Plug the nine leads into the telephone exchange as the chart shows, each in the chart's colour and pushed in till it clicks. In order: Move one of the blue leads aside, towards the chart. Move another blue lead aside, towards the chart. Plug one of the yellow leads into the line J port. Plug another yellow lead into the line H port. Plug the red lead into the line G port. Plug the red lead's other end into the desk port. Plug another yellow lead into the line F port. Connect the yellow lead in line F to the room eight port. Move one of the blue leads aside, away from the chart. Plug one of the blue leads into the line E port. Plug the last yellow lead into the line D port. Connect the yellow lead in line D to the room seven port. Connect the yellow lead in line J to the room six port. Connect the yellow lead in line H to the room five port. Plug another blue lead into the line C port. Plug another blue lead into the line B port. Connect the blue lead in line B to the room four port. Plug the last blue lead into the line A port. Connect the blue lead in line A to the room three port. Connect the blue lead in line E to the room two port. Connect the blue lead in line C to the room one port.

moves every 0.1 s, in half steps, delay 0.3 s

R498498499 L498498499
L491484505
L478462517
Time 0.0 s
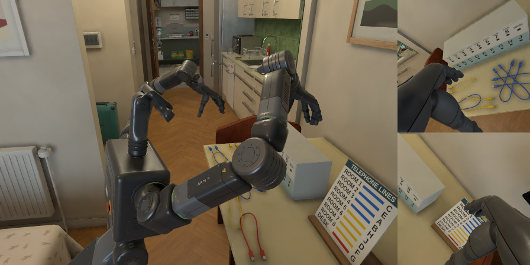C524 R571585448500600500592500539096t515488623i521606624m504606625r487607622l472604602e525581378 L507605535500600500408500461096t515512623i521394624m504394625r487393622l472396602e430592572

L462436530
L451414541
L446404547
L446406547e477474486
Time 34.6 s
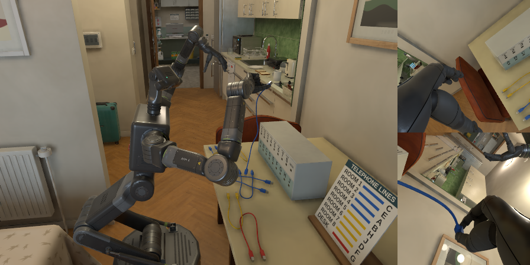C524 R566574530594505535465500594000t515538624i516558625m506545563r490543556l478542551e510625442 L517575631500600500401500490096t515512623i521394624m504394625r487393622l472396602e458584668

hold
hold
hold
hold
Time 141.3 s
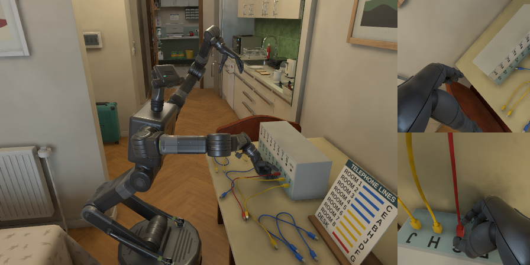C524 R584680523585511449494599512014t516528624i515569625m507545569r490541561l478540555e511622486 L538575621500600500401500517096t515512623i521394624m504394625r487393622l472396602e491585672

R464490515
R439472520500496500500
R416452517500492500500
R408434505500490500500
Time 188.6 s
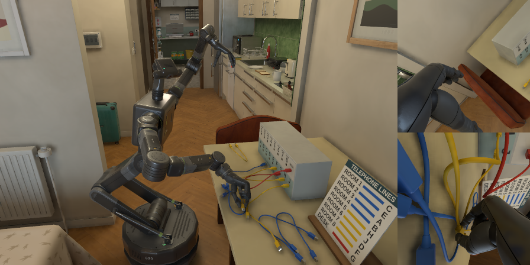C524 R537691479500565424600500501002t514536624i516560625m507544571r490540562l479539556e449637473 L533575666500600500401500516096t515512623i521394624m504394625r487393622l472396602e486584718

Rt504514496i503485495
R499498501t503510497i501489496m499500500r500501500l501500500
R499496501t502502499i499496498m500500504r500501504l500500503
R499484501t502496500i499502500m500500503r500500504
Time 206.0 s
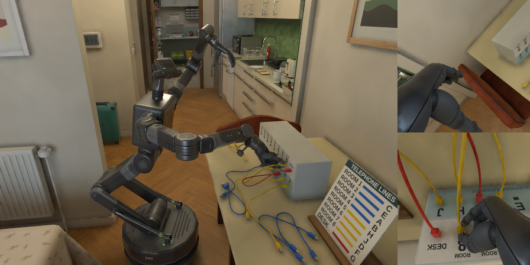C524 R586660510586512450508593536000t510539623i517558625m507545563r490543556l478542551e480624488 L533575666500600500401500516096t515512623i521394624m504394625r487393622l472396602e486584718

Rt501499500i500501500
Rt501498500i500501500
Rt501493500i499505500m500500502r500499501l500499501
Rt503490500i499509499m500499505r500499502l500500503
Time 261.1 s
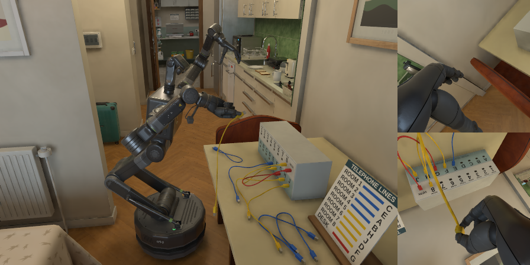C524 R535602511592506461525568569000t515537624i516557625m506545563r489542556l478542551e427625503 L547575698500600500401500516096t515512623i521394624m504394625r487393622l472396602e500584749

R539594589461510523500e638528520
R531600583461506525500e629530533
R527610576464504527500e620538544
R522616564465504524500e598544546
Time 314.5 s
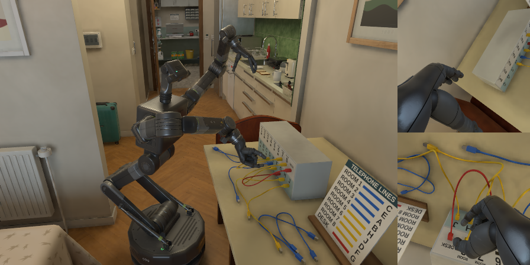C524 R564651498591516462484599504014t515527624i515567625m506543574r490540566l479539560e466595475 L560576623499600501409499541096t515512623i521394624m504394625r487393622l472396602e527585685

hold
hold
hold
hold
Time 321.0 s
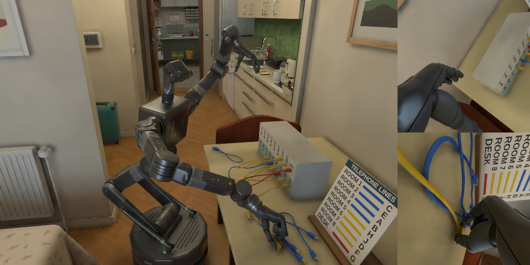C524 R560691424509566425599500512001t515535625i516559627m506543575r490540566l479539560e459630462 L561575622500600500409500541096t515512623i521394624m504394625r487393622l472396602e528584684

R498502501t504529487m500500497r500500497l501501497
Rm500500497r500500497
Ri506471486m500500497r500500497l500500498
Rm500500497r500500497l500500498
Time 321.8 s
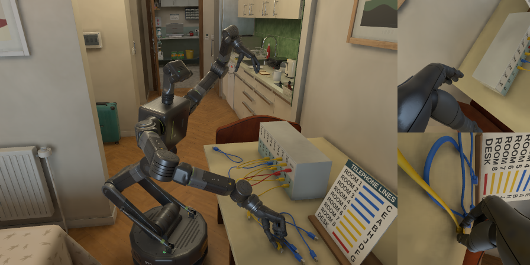C524 R560691424509566425599500512000t512538624i516558626m506544568r490540560l479540554e459630462 L561575622500600500409500541096t515512623i521394624m504394625r487393622l472396602e528584684

R496386525499492505500m500501498r499501499l500501499
R492378537497484515500
R486390552495476526500
R476416579492466535500r500502499e487436510 Le502502499
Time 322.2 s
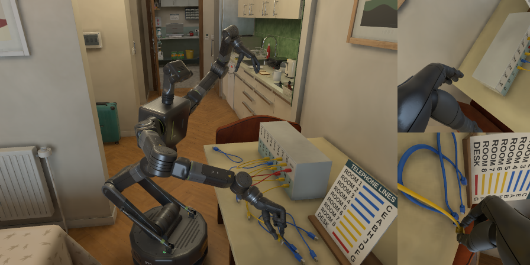C524 R560680426509565425599500512000t512538624i516557626m507544564r490541557l479541552e457624461 L561575622500600500409500541096t515512623i521394624m504394625r487393622l472396602e528585684

R468446600490462538500
R460472607485460539500
R458490608483460538500
R460500602480460537500
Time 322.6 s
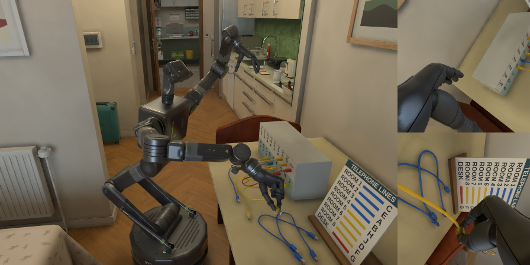C524 R556656440512564424592521532000t512538624i516557626m507545563r490542556l478542551e452607463 L561575622500600500409500541096t515512623i521394624m504394625r487393622l472396602e528585684

R462502601477458536500e511468515
R462504598475458533500e516464519
R464502597472460532500
R469504597470460529500
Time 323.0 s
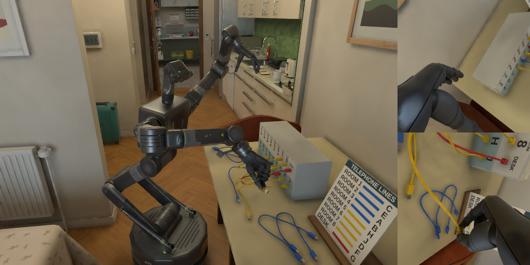C524 R549653460518558421573546550000t512538624i516557626m507545563r490543556l478542551e451603464 L561575622500600500409500541096t515512623i521394624m504394625r487393622l472396602e528585684

R474502598469460527500
R480502597466460525500
R484502600464460521500e560458555
R488502602464460518500
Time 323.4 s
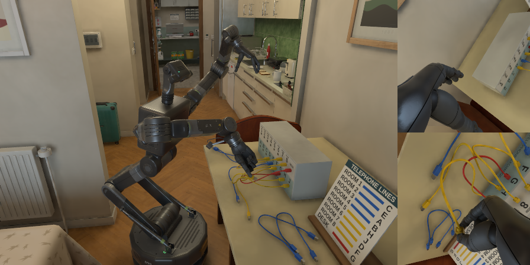C524 R543654481531547417542571556000t512538624i516557626m507545563r490543556l478542551e456596468 L561575622500600500409500541096t515512623i521394624m504394625r487393622l472396602e528585684

R491502605462458515500
R494502610460458511500
R497502610461460509500e574472598
R518504603465462507500e575494593
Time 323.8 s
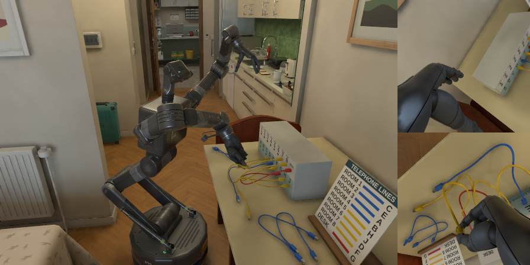C524 R540654503550531419513589543000t512538624i516557626m507545563r490543556l478542551e468588479 L561575622500600500409500541096t515512623i521394624m504394625r487393622l472396602e528585684

R548506586467466503500e572520576
R582510549472472500500e559534554
R607514516479478500500e551558524
R615518503488488500500e545562513
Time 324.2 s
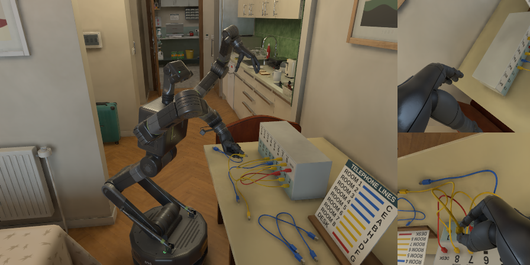C524 R542654527571513431497599516000t512538624i516557626m507545563r490543556l478542551e484583498 L561575623500600500409500541096t515512623i521394624m504394625r487393622l472396602e528585684

R606522503e540552525
R582518506
R553510504
R525502499
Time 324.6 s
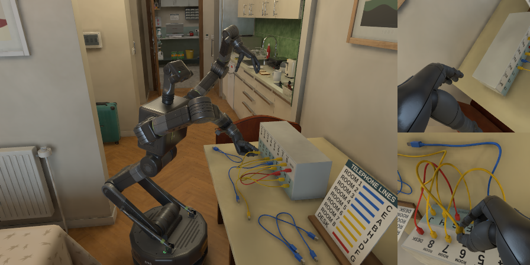C524 R567658534581504442495600499000t512538624i516557626m507545563r490543556l478542551e498596508 L561575622500600500409500541096t515512623i521394624m504394625r487393622l472396602e528584684

hold
R498498497
hold
hold
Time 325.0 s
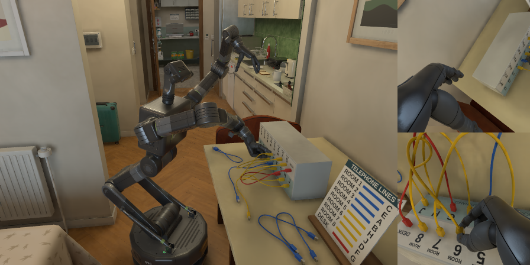C524 R577660536581503442495600499000t512538624i516557626m507545563r490543556l478542551e501599511 L561575623500600500409500541096t515512623i521394624m504394625r487393622l472396602e528585684

hold
R496498498
hold
R498498497
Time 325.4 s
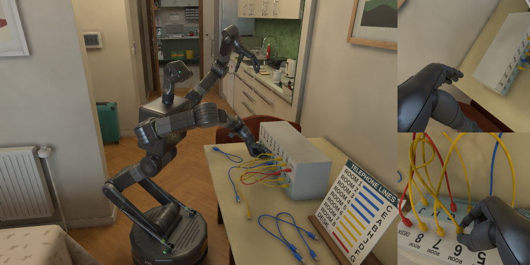C524 R577660535581503442495600499000t512538624i516557626m507545563r490543556l478542551e501600511 L561575622500600500409500541096t515512623i521394624m504394625r487393622l472396602e528585684

hold
hold
hold
R497496499509500495500
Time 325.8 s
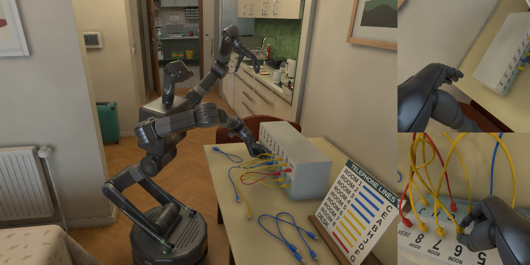C524 R577661535581503442495600500000t512538624i516557626m507545563r490543556l478542551e501600511 L561575622500600500409500541096t515512623i521394624m504394625r487393622l472396602e528585684

R500496500516502491500
R502496499521504488500
R500496500522504487500
R500496500519502489500
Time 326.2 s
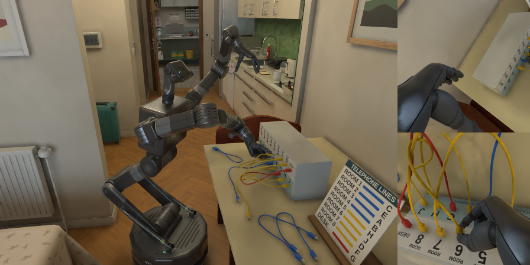C524 R577660535581504442498600504000t512538624i516557626m507545563r490543556l478542551e500600510 L561575623500600500409500541096t515512623i521394624m504394625r487393622l472396602e528585684

R500496500514502492500
hold
R497498499502500496500
R497498499
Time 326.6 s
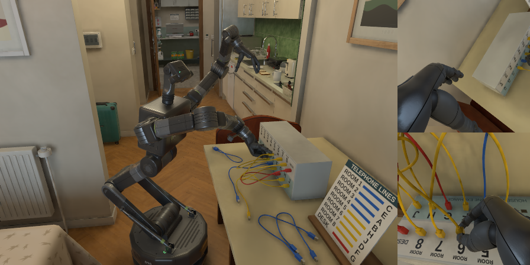C524 R578660535580506441506598518000t512538624i516557626m507545563r490543556l478542551e499601505 L561575622500600500409500541096t515512623i521394624m504394625r487393622l472396602e528585684

R497498499500500500500
hold
hold
R500498500497502499500
R503500498496504500500
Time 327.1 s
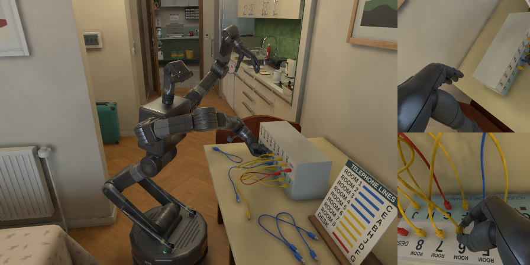C524 R578660535580506440508598520000t512538624i516557626m507545563r490543556l478542551e499602504 L561575622500600500409500541096t515512623i521394624m504394625r487393622l472396602e528585684

R504500500
R504498500
R504498500
R506498499
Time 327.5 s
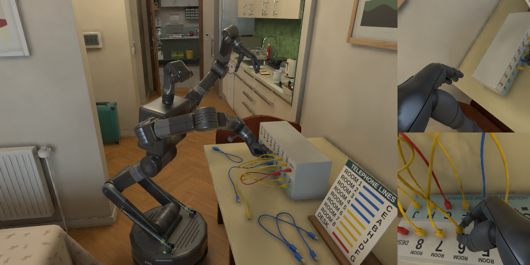C524 R579660535579505439508598518000t512538624i516557626m507545563r490543556l478542551e499602505 L561575622500600500409500541096t515512623i521394624m504394625r487393622l472396602e528585684

R506498499
R504498500
hold
hold
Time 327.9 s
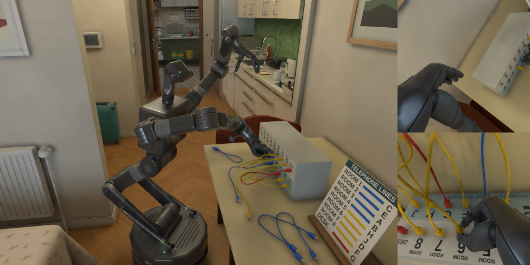C524 R581660535579505439508598518000t512538624i516557626m507545563r490543556l478542551e500603507 L561575622500600500409500541096t515512623i521394624m504394625r487393622l472396602e528585684

hold
R503496501499502503500t508539479i508461477
R508496502501502506500t508541477i508459475
R511496503500502507500
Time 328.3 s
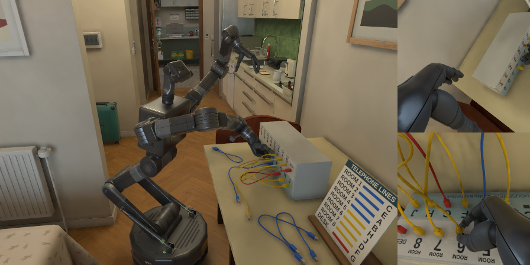C524 R581660535579505439508598518000t512537625i516557626m507545563r490543556l478542551e500603507 L561575622500600500409500541096t515512623i521394624m504394625r487393622l472396602e528585684

R513496502500502507500i509459474
R514496501500500507500
R514496501499498505500
R516496500500498504500
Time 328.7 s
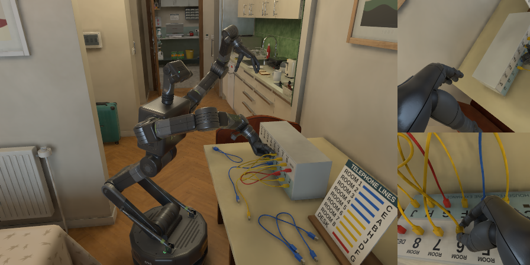C524 R582660536578508437504598517000t513538624i516558626m507545563r490543556l478542551e501603508 L560575622500600500409500541096t515512623i521394624m504394625r487393622l472396602e528585684

R518496499499498503500e504500511
Re504498511
hold
hold
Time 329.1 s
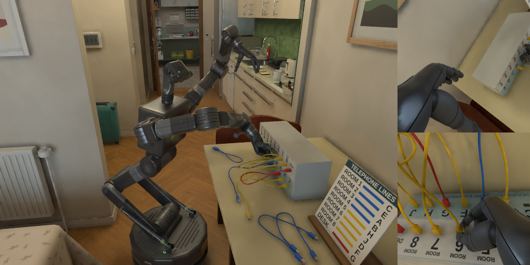C524 R584660536577511438499599517000t514538624i516558626m507545563r490543556l478542551e502604510 L560575622500600500409500541096t515512623i521394624m504394625r487393622l472396602e528585684

hold
R502496499t504538479i508459476
R495496499t503529487i506469485
R493498500t501510497i502489497
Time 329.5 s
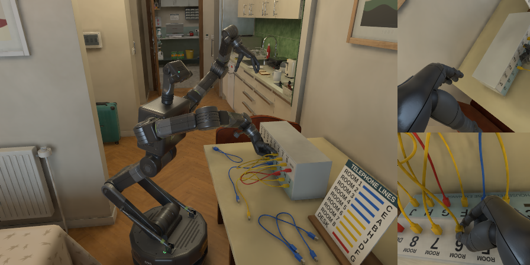C524 R584660536577511438499599517000t514539624i516558626m507545563r490543556l478542551e502603511 L560575622500600500409500541096t515512623i521394624m504394625r487393622l472396602e528585684

Rt501500500i500501500
Rt501499500
R495496499t501499499i500502499
Rt501499499i500502499
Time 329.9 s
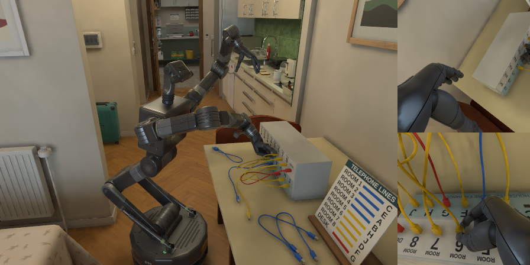C524 R583660536578511438499599517000t514537625i516559627m507545563r490543556l478542551e502603510 L561576623500600500409500541096t515512623i521394624m504394625r487393622l472396602e528585684

Rt500495499i499504499m500500502r500499501l500499501
Rt501490500i499508499m500499505r500499502
Rt500492501i499505500m500499504r500498506l501498505
Rm500499507r500499504l501499504
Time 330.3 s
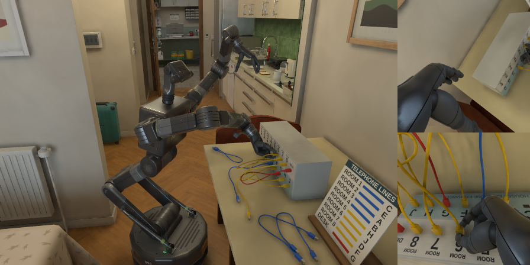C524 R583660536578511438499599517004t515535624i516562626m507545563r490543556l478541551e501602510 L561575623500600500409500541096t515512623i521394624m504394625r487393622l472396602e528585684

Rt500499500l501498504
Ri500499500m500500505r500498503l500499504
R496498500r500498503l500500504
R486496508m500500502r500499503
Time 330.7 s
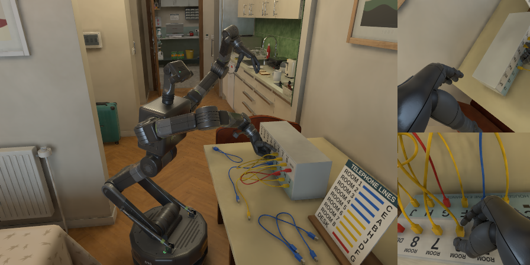C524 R583660536578511438499599517014t515527625i515568626m507543570r490541561l479540555e501602510 L561575622500600500409500541096t515512623i521394624m504394625r487393622l472396602e528585684

R471494517
R445488525500498500500r500501501
R424480524500494500500r500501501
R409474511500490500500r500501501e468460470
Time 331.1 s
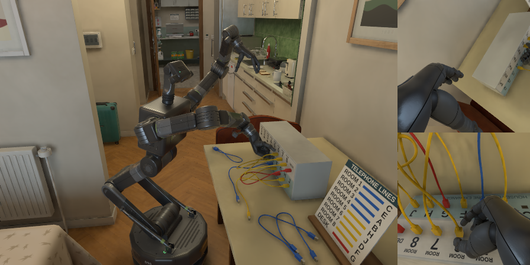C524 R580660538578511438499599517014t515527624i515567626m507543574r490539565l478539560e501602510 L561575622500600500409500541096t515512623i521394624m504394625r487393622l472396602e528585684

R405472495500488500500e459456461
R401472488500486500500
R405474488500486500500
R422476490500488500500
